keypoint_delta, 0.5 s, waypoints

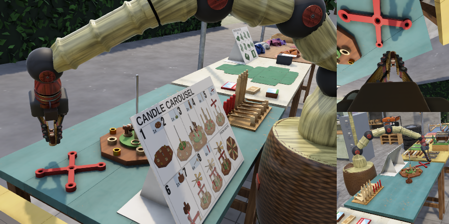R -333 410 781, -20 88 43, -90 1 -43, 13. Base. Camera 500, 2 38 93, 100 -5 0

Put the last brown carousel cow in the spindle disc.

R542484519557500491577499526 B500500500
